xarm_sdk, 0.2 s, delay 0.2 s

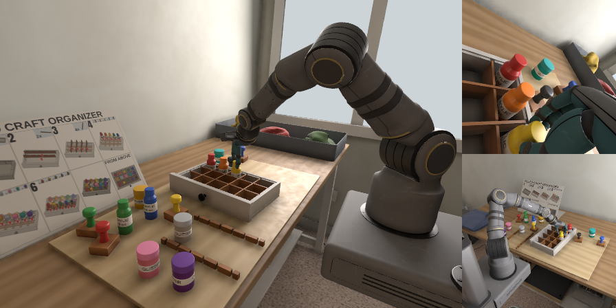R 534 -104 99, 4 -1 -100, 64 -77 4, 21, tips 12 24 104, 18 57 106, 3 57 105. Base. Camera 121 638 421, 48 -82 -32, -86 -52 4
arm.set_servo_cartesian([533.8, -104.3, 98.5, 177.8, -1.3, 39.8])
arm.set_gripper_position(219)
arm.move_thumb(12.1, 23.6, 104.2)
arm.move_index(17.8, 57.3, 105.9)
arm.move_middle(3.1, 56.6, 104.7)
base.move(0.0, 0.0, 0.0)

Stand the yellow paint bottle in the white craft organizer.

arm.set_servo_cartesian([534.2, -100.7, 114.0, 177.8, -1.3, 40.5])
arm.set_gripper_position(349)
arm.move_thumb(12.2, 14.9, 104.2)
arm.move_index(17.9, 64.4, 105.4)
arm.move_middle(3.1, 63.6, 104.6)
base.move(0.1, 0.1, 0.0)
